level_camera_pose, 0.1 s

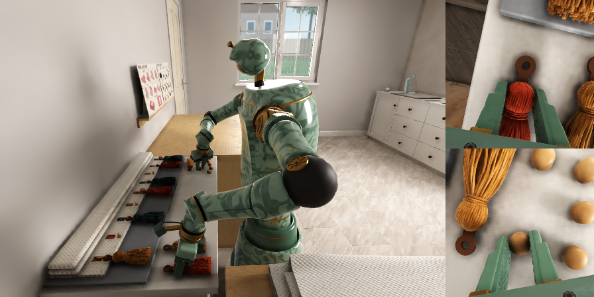R -130 555 1100, -18 94 29, 85 -1 53, 23. L -132 552 469, -33 94 -1, -3 0 100, 29. Base. Camera 1350, 0 37 93, 100 1 0
R468639525482594529585499553023 L467638367467594499497500600029 B500500500

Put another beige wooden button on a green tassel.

R468639525482594529585499553000 L467638367467594499496500600000
